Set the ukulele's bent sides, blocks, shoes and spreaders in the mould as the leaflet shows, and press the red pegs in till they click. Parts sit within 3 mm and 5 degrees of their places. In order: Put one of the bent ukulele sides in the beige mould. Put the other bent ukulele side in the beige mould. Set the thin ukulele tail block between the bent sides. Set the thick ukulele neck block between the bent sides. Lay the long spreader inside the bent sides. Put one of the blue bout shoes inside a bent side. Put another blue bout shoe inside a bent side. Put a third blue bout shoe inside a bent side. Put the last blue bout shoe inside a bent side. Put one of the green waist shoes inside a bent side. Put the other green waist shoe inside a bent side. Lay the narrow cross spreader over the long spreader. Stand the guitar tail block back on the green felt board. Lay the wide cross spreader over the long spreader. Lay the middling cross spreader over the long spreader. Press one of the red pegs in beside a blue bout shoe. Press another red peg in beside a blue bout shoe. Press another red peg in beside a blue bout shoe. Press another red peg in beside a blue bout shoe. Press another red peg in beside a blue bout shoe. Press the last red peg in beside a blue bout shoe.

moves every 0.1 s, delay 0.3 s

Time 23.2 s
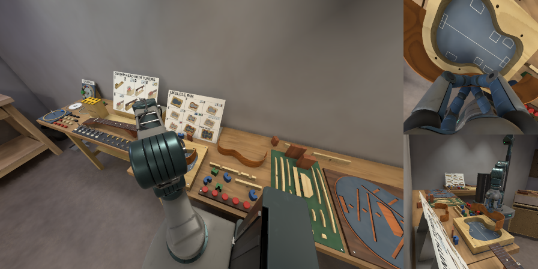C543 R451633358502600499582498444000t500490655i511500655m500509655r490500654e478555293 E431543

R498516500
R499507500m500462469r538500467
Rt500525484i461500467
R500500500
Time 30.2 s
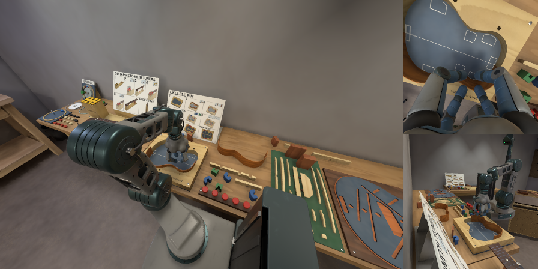C543 R473644362499600500567501426030t500475657i524500657m500525658r476500657e453551299 E431543

R565496513500522500500
R565495513500522500500
R564495513500522499500
R564496514500521499500
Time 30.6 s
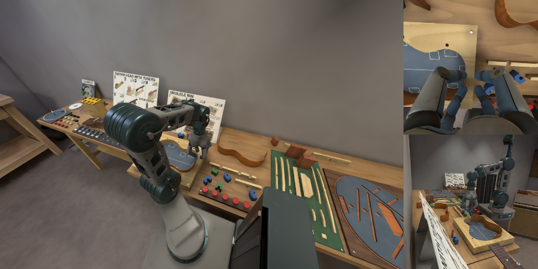C543 R500643368500600500541500409030t500475657i524500657m500525658r476500657e462550313 E431543

R563496513501520499500
R562496512501517499500
R558498511501514499500
R545503509500510499500
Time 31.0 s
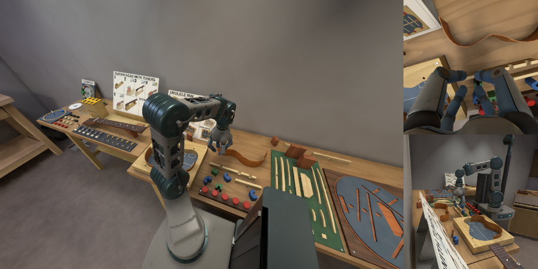C543 R527641373499600499510499401030t500475657i524500657m500525658r476500657e479551326 E431543

R529506507500507500500
R513504503
R504501501
R500500500501500499500
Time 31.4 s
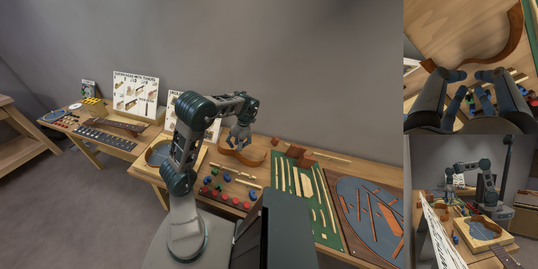C543 R551640377499600499489499401030t500475657i524500657m500525658r476500657e496555335 E431543

hold
hold
R501510501t500499500i501500500m500501500r499500500
R502522501
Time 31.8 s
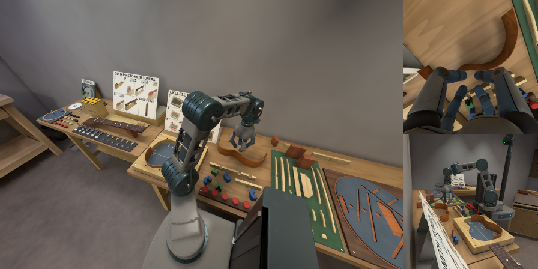C543 R554642379499600500486500401030t500475657i524500657m500525658r476500657e500556336 E431543

R503529502
R502529501
R501526500500499499500
R500521500
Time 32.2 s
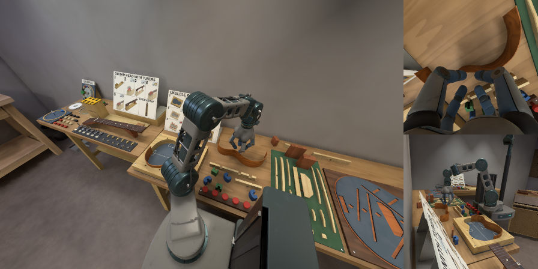C543 R555646379500600500486500401032t500475657i525500658m500525658r475500657e501557337 E431543

R500511500
R500504500
hold
hold
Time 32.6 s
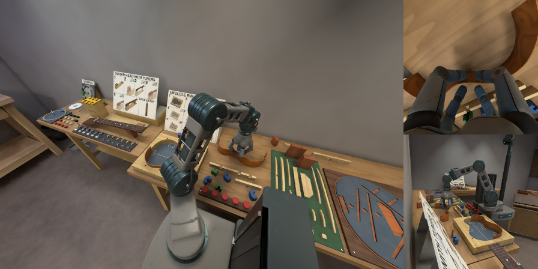C543 R555657379500600500486500401032t500474657i525500658m500525658r475500657e504559340 E431543

Rt500505500i495500500m500494500r505500500
hold
Rt500505500i495500500m500494500r505500500
Rt500505500i495500500m500494500r505500500
Rt500505500i495500500m500494500r505500500
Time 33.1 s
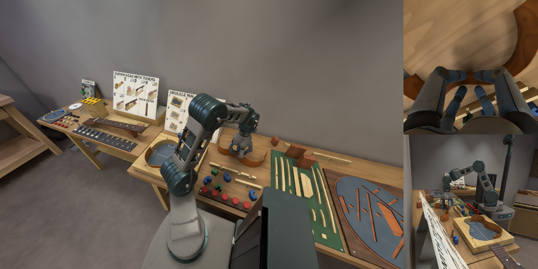C543 R555658379500600500487500401030t500475658i524500658m500524658r476500657e504559340 E431543

Rt500505500i495500500m500494500r505500500
Rt500505500i495500500m500494500r505500500
Rt500505500i495500500m500494500r505500500
Ri495500500m500496500r505500500
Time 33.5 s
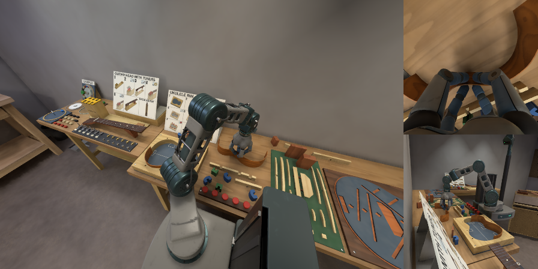C543 R555658379500600500487500401015t500482658i518500658m500517658r482500657e504559340 E431543

Rt500500499i499500500m500499499r505500500
Rt500512493i483500490m500481489r516500490
Rt500523485i467500476m500466475r531500477
Rt500530479i458500464m500456462r540500464
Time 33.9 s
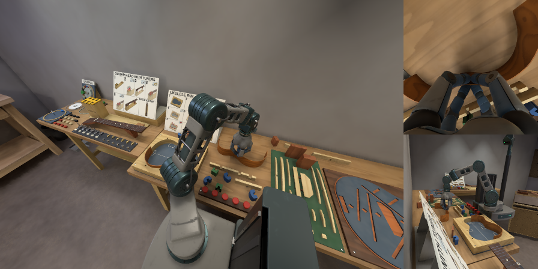C543 R555658379500600500487500401007t500487658i514500658m500512659r487500658e504559340 E431543

Rt500528480m500458463r539500466
Ri461500466
hold
Rt500527481
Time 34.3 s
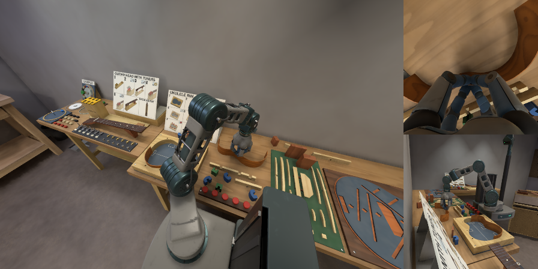C543 R555658379500600500487500401002t500489656i511500656m500510657r490500656e504559340 E431543

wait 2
R500488500
R499474500
R497459499500498500500
R493451499500492500500
R478453498500479500500
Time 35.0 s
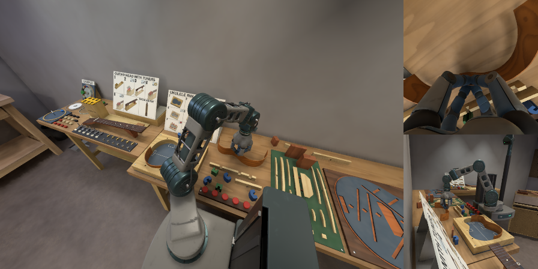C543 R555655379500600500487500401001t500490656i510500656m500510657r490500656e504559340 E431543

R462463496500465501500
R452478495499458501500
R451490495499456501500
R452498496499455501500
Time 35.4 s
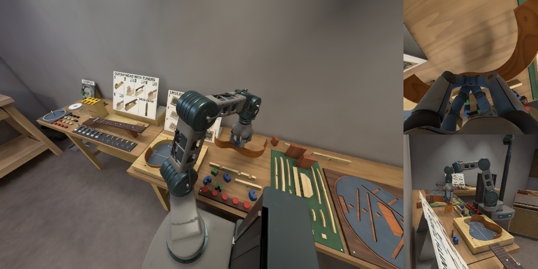C543 R549636379501600501507501400001t500490656i510500656m500510657r490500656e496554335 E431543

R454500497499455501500
R456500498499456501500
R457500500499456500500
R458500502499456500500
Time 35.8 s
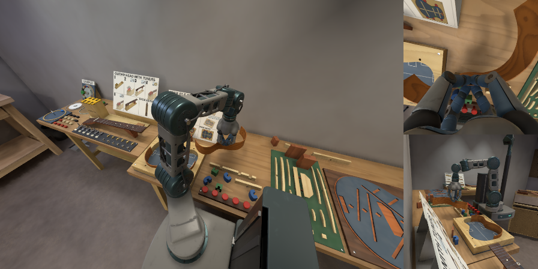C543 R529632377500600500566500425001t500490656i510500656m500510657r490500656e482551327 E431543

R459500505499456501500
R460500508499456501500
R460500509499456501500e494500492
R459500512500456500500
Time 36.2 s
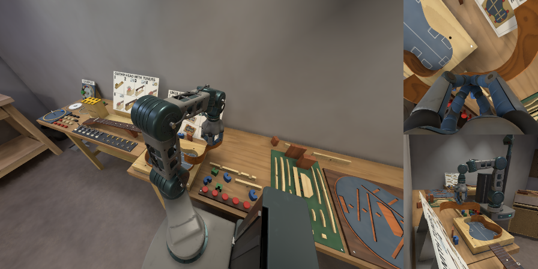C543 R511632377501600499598499479001t500490656i510500656m500510657r490500656e472550320 E431543

R460500515500456500500
R459500518499456500500
R459500521499456500500
R457501524500456501500
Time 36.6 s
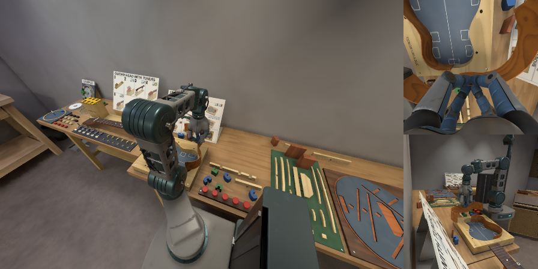C543 R494632382501600499591499542001t500490656i510500656m500510657r490500656e468550317 E431543

R455504526500457501500
R459514523500462500500t500526482m500458463
R467524519500470500500
R481526511500483500500
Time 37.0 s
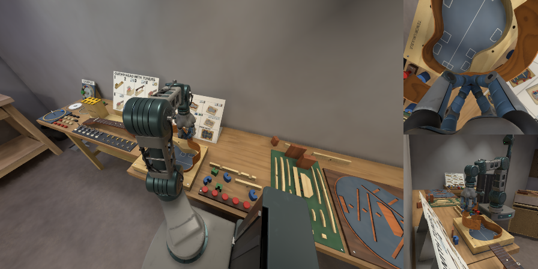C543 R476632391502600499547500588001t500490656i510500656m500510657r490500656e467550321 E431543

R494522504501494501500
R501513500
hold
hold
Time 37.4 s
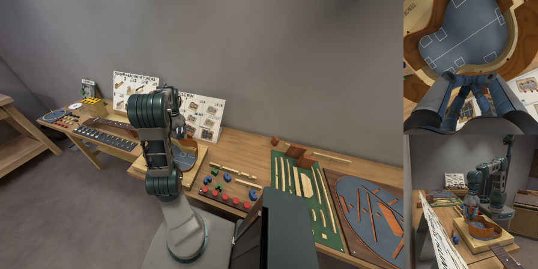C543 R465642397503600498512501599001t500490656i510500656m500510657r490500656e464552330 E431543

R500499500500500500500
hold
hold
R499502496502500500500
R498505493503499500500
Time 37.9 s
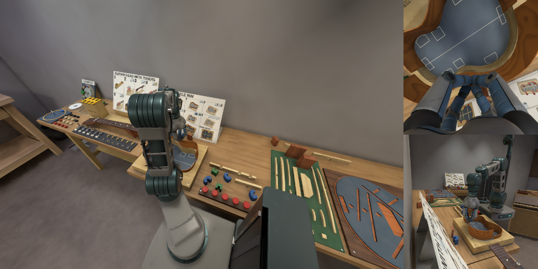C543 R465644397502600499512500599001t500490656i510500656m500510657r490500656e464552331 E431543

R498506493
R499505498
R499503501
R498502501
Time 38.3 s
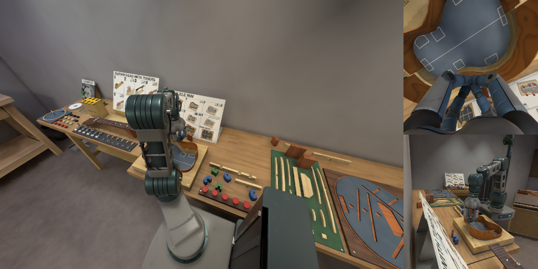C543 R465645396502600502511498599001t500490656i510500656m500510657r490500656e464551329 E431543

R499503500501500501500m500458462r539501465
R500505499501500502500
R502505499
hold
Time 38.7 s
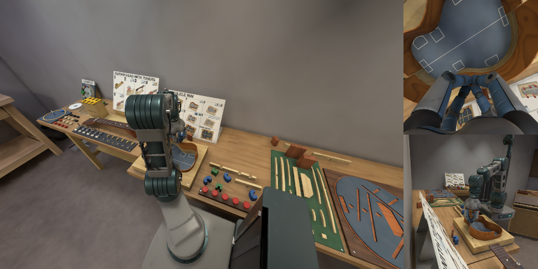C543 R464646396502600502511498599001t500490656i510500656m500510657r490500656e464551329 E431543

R501501500
hold
hold
hold
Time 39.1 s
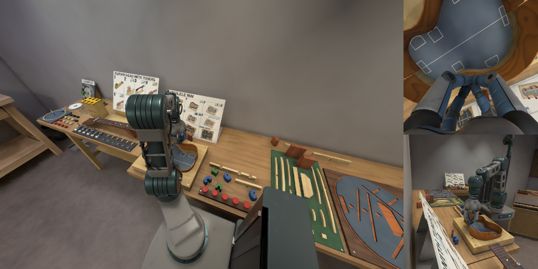C543 R465648396501600503511497599001t500490656i510500656m500510657r490500656e464551329 E431543

R500501500
R500503501
R500505501
R500506501
R500506501
R500506500
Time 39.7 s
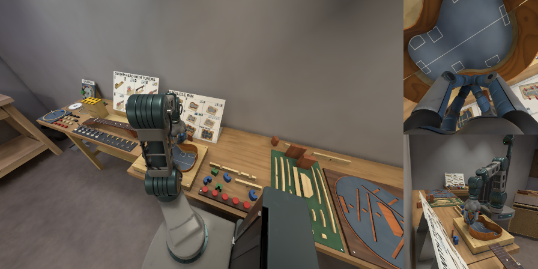C543 R465649396501600503511497599001t500490656i510500656m500510657r490500656e464552329 E431543

R501506500t500525483i461501467r539501465
R501506500
R500505500
R500505500
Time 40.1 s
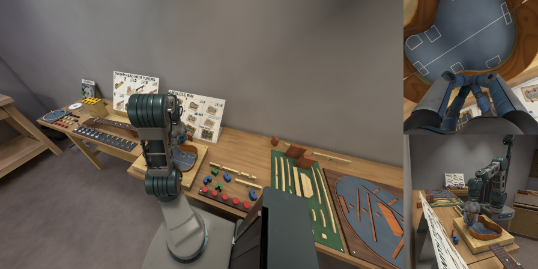C543 R465652396501600503511497599001t500489656i510500656m500510657r490500656e464552331 E431543

R500505500
R500505501
R500505500
R500505500
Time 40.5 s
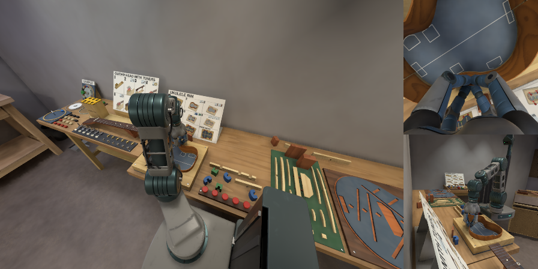C543 R465654396501600503511497599001t500489656i510500656m500510657r490500656e464552332 E431543

R500504500
hold
hold
Rt500515492i476501484m500473482r524501483
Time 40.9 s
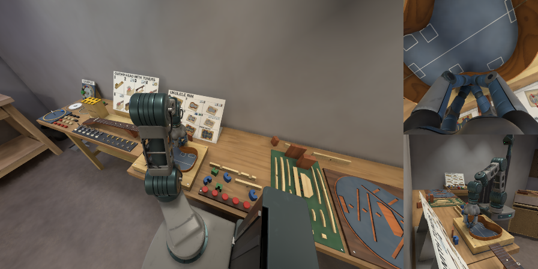C543 R465656396501600503511497599001t500489656i510500656m500510657r490500656e464552333 E431543

Rt500501500i498500499m500497499r502500499
Rt500498500i502500500m500502500r498500500
Rt500496500i504500500m500504500r497500500
Rt500491499i509500499m500511499r491500499
Rt500487500i512500500m500514499r487500500
Rt500490500m500511499r488500500
Rt500496501i505500501m500505500r494500501
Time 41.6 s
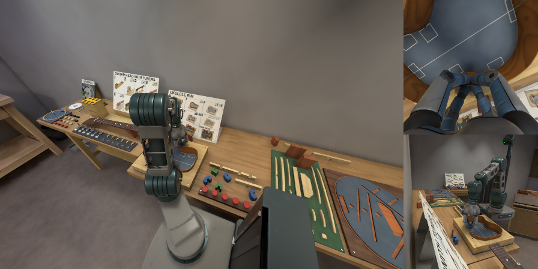C543 R465656396501600503511497599009t500485657i514500657m500514658r487500657e464553333 E431543

Rr499500501
Rt500501501m500499501
hold
hold
hold
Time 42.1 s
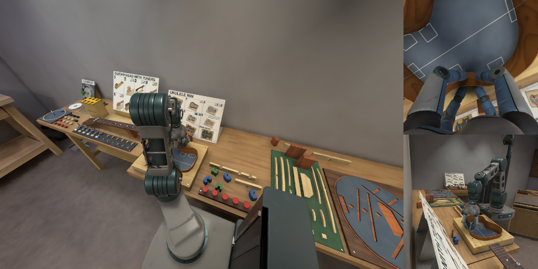C543 R465656396501600503511497599031t500475657i525500657m500525657r475500658e464553333 E431543

R500497500
R500493500
R500487500
R501483502500499500500
R506479510500491500500
R511478520499481500500
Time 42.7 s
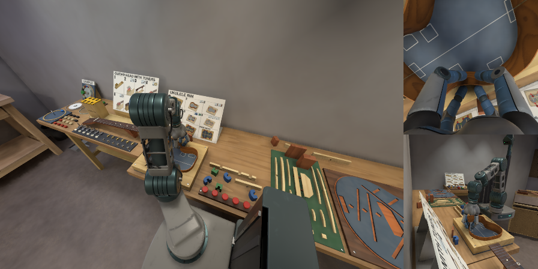C543 R465655396501600503511497599030t500475658i525500657m500524658r476500658e464552332 E431543

R515484530499469500500
R517491535499460500500
R519495537498456500500
R519497536499457499500
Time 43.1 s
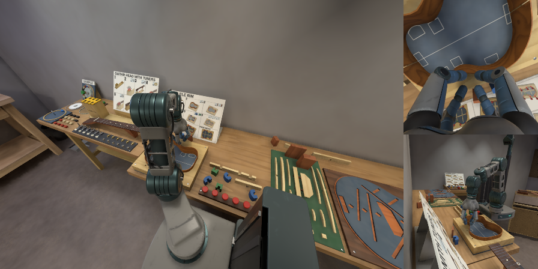C543 R467647400500600503498497600030t500475658i525500657m500524658r476500658e466552332 E431543

R516502531500465499500
R511506524500476499500
R506505513500488500500
hold
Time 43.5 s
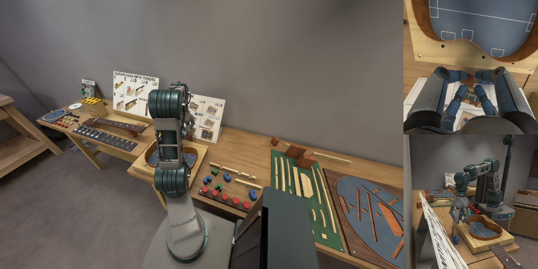C543 R474644415500600500442500581030t500475658i525500657m500524658r476500658e473556346 E431543

R500499500
hold
hold
R501508499501499500500t500489500i511500500m500512500r488500500
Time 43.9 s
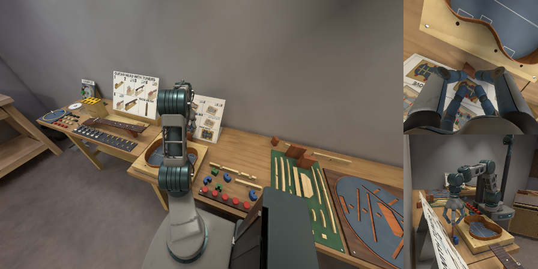C543 R478645421500600499425500566030t500475658i525500657m500524658r476500658e476559352 E431543

R502517498t500488500
R501523498500498500500
R501524499500498500500i504500500
R500520500500498500500i502500500
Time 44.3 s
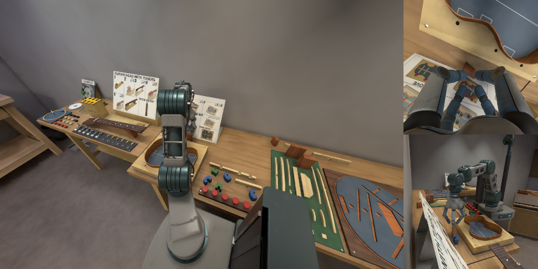C543 R478646421500600500425500566035t500473658i527500658m500527658r473500658e476559352 E431543

R500515500
R500508500
hold
hold
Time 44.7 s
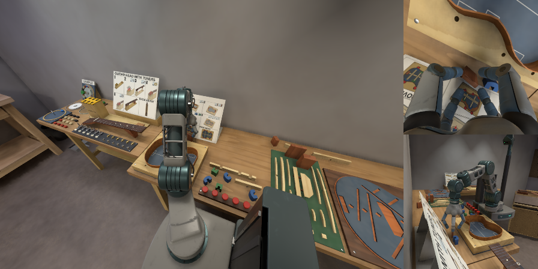C543 R478656421500600500423500564054t500463658i536500658m500536658r464500658e476561355 E431543

hold
Rt500508500m500492500
hold
hold
Rt500503500
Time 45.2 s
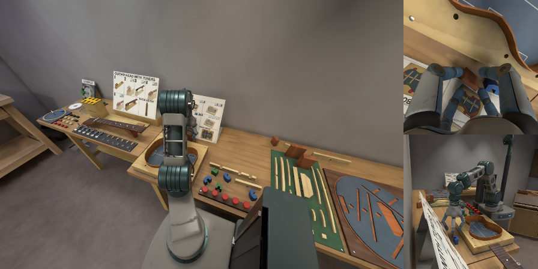C543 R478658421500600500423500564054t500463658i536500658m500536658r464500658e476561356 E431543

Rt500504499m500496499
Rt500505499m500494498
Rt500506498m500492497
Rm500490496
Rt500506497m500489495
Rm500488495
